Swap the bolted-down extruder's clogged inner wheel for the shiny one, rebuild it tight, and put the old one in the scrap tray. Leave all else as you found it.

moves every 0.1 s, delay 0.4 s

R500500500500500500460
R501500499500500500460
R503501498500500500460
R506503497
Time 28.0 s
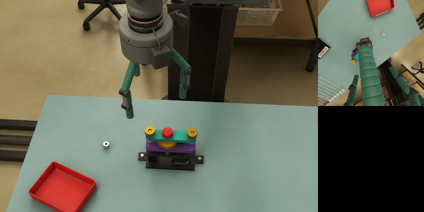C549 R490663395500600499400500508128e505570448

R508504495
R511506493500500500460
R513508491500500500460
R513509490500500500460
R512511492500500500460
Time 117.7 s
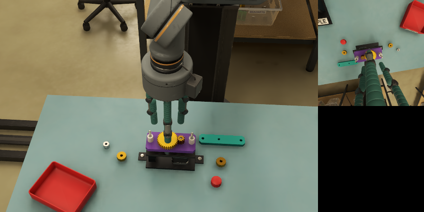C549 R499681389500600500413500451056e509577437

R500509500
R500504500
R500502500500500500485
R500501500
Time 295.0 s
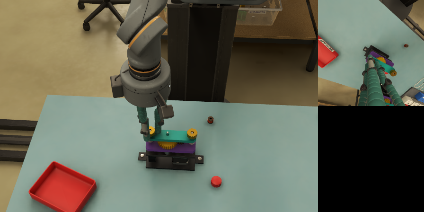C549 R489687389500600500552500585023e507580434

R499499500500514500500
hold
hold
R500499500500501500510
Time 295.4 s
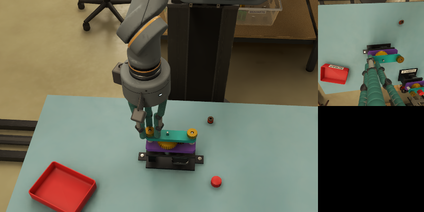C549 R489687389500600500587500549024e508581434

hold
hold
hold
R501499500501499500500
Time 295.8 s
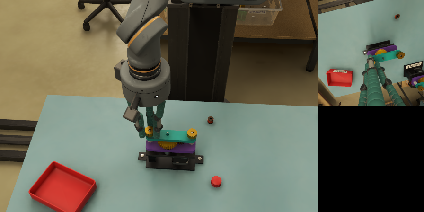C549 R489687389500600500591500542024e508581434

R501495500501496500500
R500489500500493500500
R500481500499491500500
R502477500500491500504
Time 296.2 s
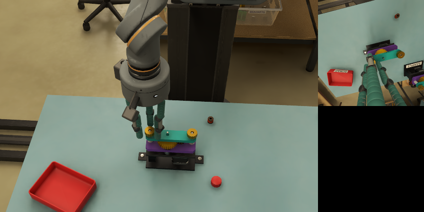C549 R488686389500600500591500541034e508581434

R510479495500492500500
R520484490500492500500
R532490485501492500500
R542496481501491500500
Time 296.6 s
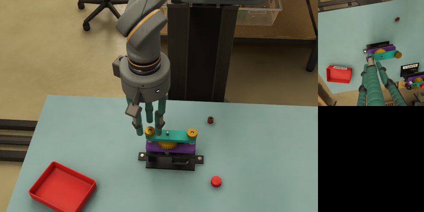C549 R489680389500600500586500551034e509578437

R545504478500491500500
R545511479500492500500
R542519480500492500500
R538526482499492500500
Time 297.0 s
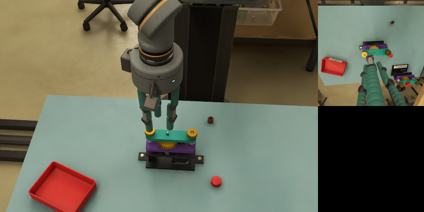C549 R499674384500600500579500561038e516578435

R532535484499492500500
R525540487499491499500
R517541492499491499500
R509538495499492500500
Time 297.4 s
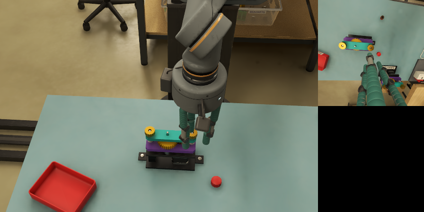C549 R518680375500600501571500571038e527585427

R503528499499494500500
R501518499
R500508500
hold
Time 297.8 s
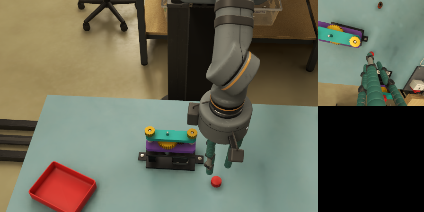C549 R527695370500600501562499578038e531593421

R499500500
hold
hold
hold
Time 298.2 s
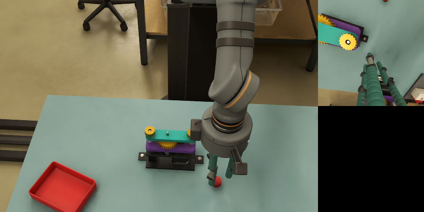C549 R528704370500600500558500582038e531597418

R500506500
R500513499
R501517499
R501517499
R500513500
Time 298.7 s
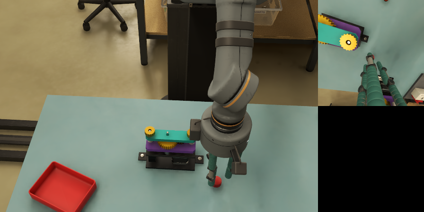C549 R528704370500600500558500582038e531598418

R499507500
R500503500
R500502500500500500477
hold
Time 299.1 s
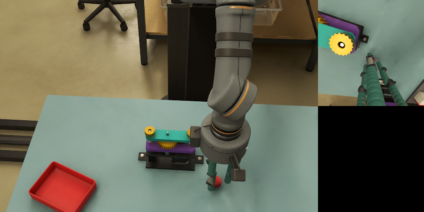C549 R528711369500600500558500581038e531602416

hold
hold
hold
hold
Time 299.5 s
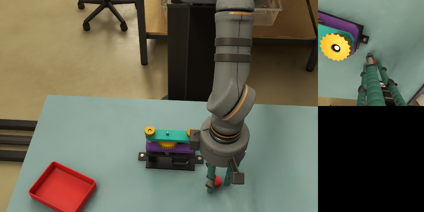C549 R528713369500600500558500581034e531603416

hold
hold
hold
hold
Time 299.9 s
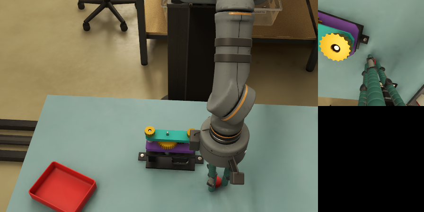C549 R528713369500600500558500581026e531603416

R500494500
R500486500
R500475501
R499465501
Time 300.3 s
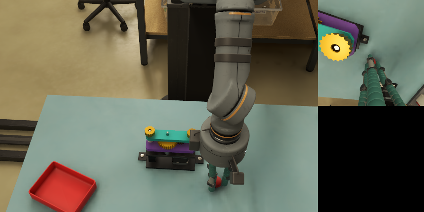C549 R528713369500600500558500581025e531603416

R496456503
R492454506
R483455510
R475460516
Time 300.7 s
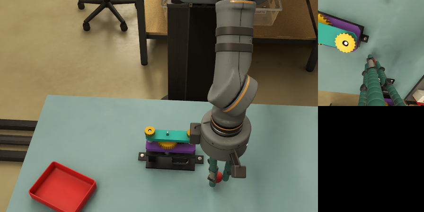C549 R528702369500600499558501581025e531596419

R466468521
R461477524
R460489525
R462498524
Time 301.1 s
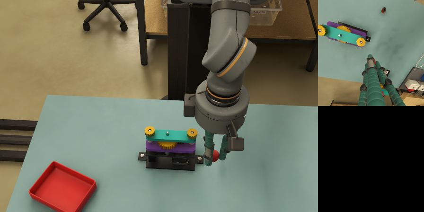C549 R522683374500600499558501582025e527584427

R470505518
R479509513
R489509507
R496506502
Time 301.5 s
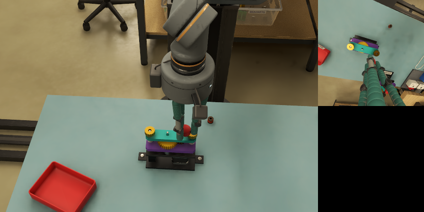C549 R505677385500600499558500582025e518577436

R499504501
hold
hold
hold
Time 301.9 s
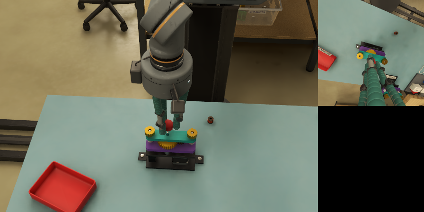C549 R499680388500600500558500581025e514577436

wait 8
R500501500
R500504500
R500506500
R500506499
R500505499
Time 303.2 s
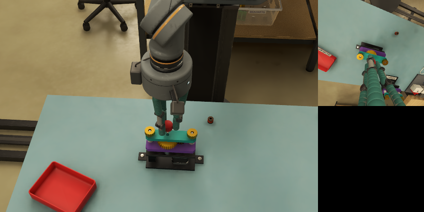C549 R499681388500600500558500581025e514577436

R500505500
R500505501
R500505500500499500500
R500505500
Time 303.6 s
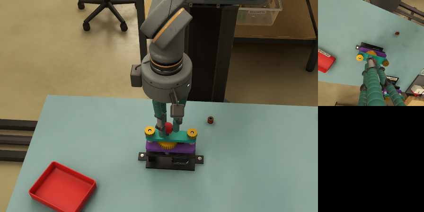C549 R499683388500600500558500581025e514578435

R500505500
R500505500
R500503500
hold
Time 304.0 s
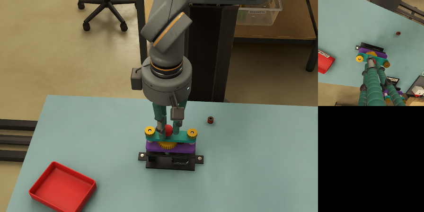C549 R499685388500600500557500582025e514579434

hold
hold
hold
R500502500
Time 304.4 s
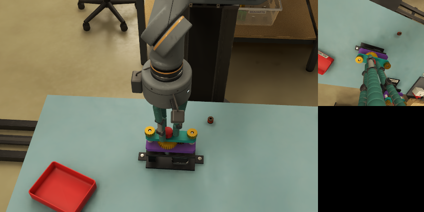C549 R499687388500600500557500582025e514579434

R500504500
R500505500
R500507500
R500508500
R500510500
hold
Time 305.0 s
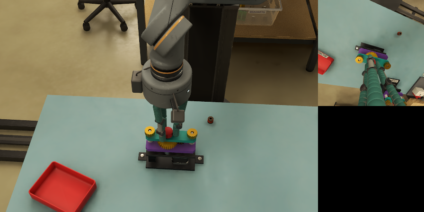C549 R499687388500600500557500582025e514579434

hold
hold
hold
hold
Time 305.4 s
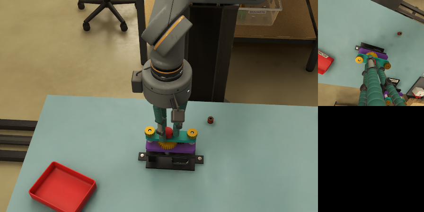C549 R499687388500600500557501582025e514580434

R500505500
R500502500
R500500500
R500498500
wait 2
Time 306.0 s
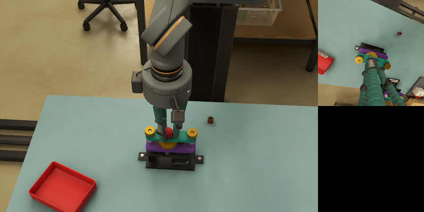C549 R499687388500600500557500582025e514580434

hold
hold
R500497500
R500496501
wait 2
R500499501
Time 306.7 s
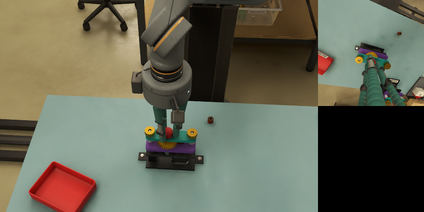C549 R499687388500600500557500582025e514579434

hold
hold
hold
R500499501500500500510
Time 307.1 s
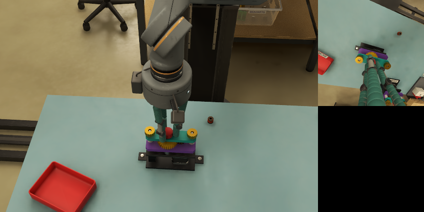C549 R499687388500600500557500582025e514579434

R500499501500500500509
hold
hold
R500498500
R500491500
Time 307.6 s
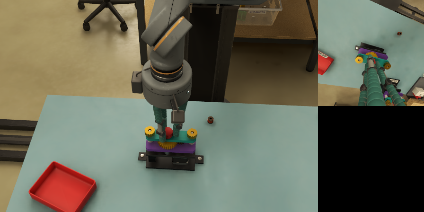C549 R499687388500600500557500582029e514579434

R500484500
R502481502
R507483506500500500494
R516488516
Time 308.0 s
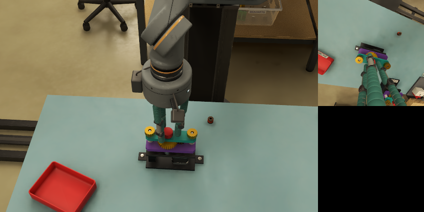C549 R499686389500600500557500582034e514578435

R526495526
R533503532
R535510535
R534516535
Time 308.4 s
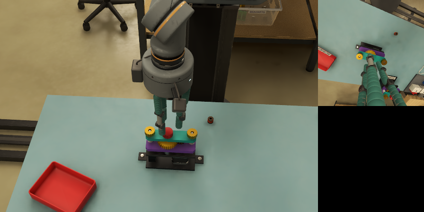C549 R501679390500600499557501582033e517574440

R531522532
R529529530
R525534525
R518536518
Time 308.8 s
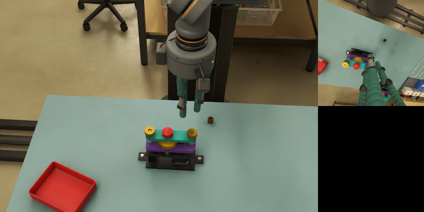C549 R515681404500600499557501582028e527568448

R510532510
R505525505
R501515501
R500506500
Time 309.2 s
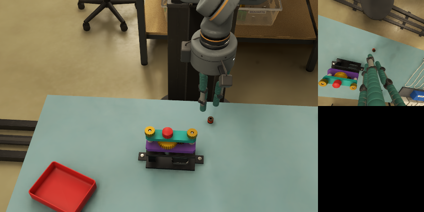C549 R527694416500600500557501582028e533570444

hold
hold
hold
hold
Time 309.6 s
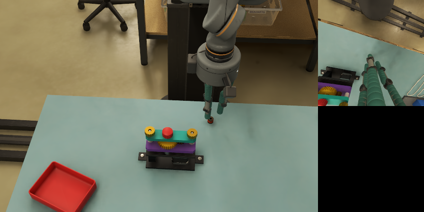C549 R529703418500600500557500582028e533575438

hold
hold
R500501500
R500502500
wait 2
R500507500
R500514499
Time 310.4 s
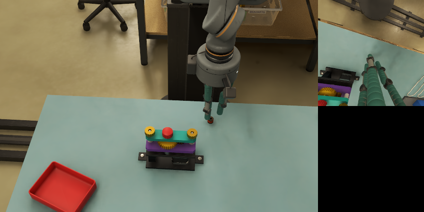C549 R529704418500600500557500582028e533575438

R500517498
R500517499
R500512500
R500507500500501500500
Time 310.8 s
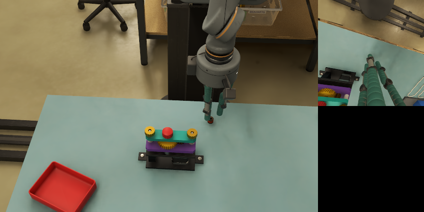C549 R529706418500600500557500582028e532577436

R500503500
R500501500500500500483
hold
hold
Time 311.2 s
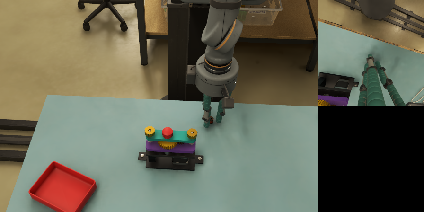C549 R529712417500600500558500582028e532582431

hold
hold
hold
R500500500500500500494
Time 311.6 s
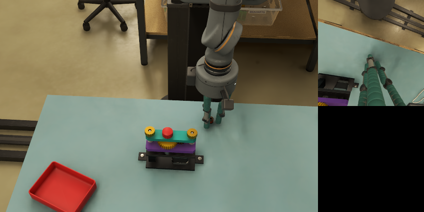C549 R529713417500600500558500582024e532582431

hold
hold
R500494500500498500500
R500487500500497500500
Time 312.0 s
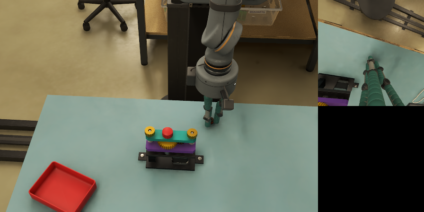C549 R529713417500600500558500582016e532582431

R500477501500497500500
R500469499500497500500
R499466489500497500500
R497467477501496500500
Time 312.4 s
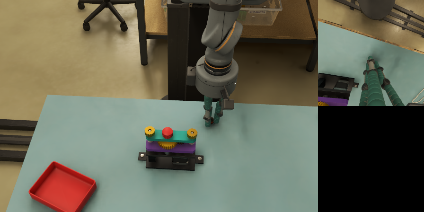C549 R529711417500600500556500583015e532580433

R494472464501496500500
R493476455500497499500
R493482451500497499500
R493486449499497500500
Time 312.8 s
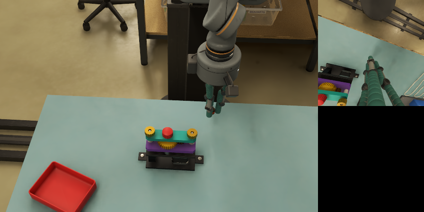C549 R529698414500600499552501585015e533572442

R493491448499497500500
R492496447499497500500
R492505447499497500500
R492513450498497500500
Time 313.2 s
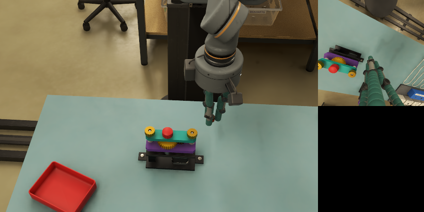C549 R526688395500600501548499588015e531575436

R494522460498497500500
R496528472498496500500
R498526484499496500500
R499519492499497500500
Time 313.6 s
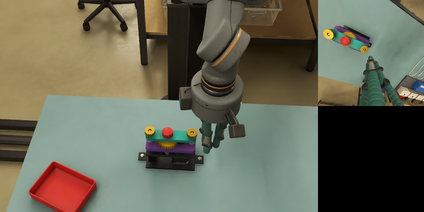C549 R522688373500600502544499590015e527590423

R499512497499497500500
R500507499499497500500
hold
hold
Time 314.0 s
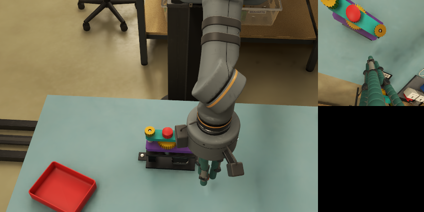C549 R520698363500600501539499592015e525603416

hold
B500498500
B500490500
R499500500 B500480500
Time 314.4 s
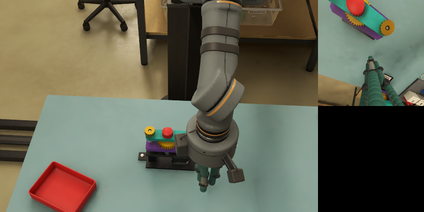C549 R520701362500600500536500593015e525603416

B500469500
B500459500
B500451499
B500444499
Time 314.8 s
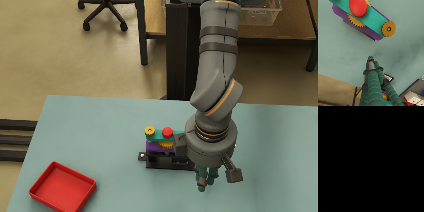C549 R517701362499600500536500593015e522603416

B500439500
B500436500
B500433500
B500433499
